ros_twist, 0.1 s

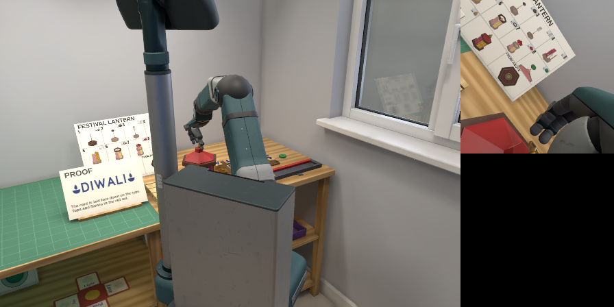R 527 482 228, 23 -3 -97, 50 86 9, 47, tips 15 16 124, 21 78 125, 4 77 125. Base. Camera -627 -297 729, 82 45 -37, 47 -88 -1

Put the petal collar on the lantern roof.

twist: {linear: {x: -0.002, y: 0.000, z: 0.017}, angular: {x: 0.00, y: 0.00, z: 0.00}}
gripper: {position: 0.047}
thumb: {thumb_x: 0.000, thumb_y: 0.000, thumb_z: 0.000}
index: {index_x: 0.000, index_y: 0.000, index_z: 0.000}
middle: {middle_x: 0.000, middle_y: 0.000, middle_z: 0.000}
cmd_vel: {linear: {x: 0.000, y: 0.000}, angular: {z: 0.00}}
